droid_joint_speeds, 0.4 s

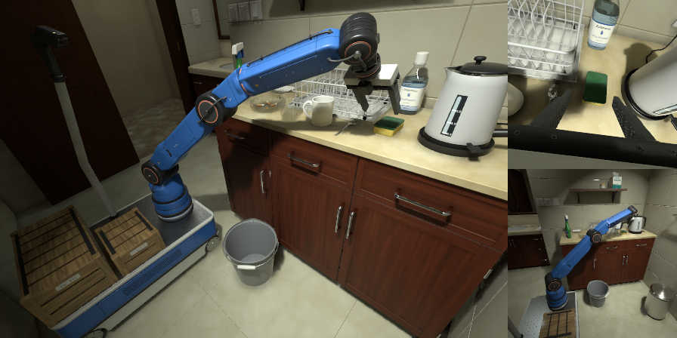R joints 72 45 26 33 88 -66, 709 -950 946, 61 -11 -79, -6 -99 10, 86. Camera -84 -1195 1241, 56 62 -55, 70 -71 -9

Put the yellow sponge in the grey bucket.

[-0.06, -0.02, 0.18, -0.11, -0.21, 0.12, 0.33]
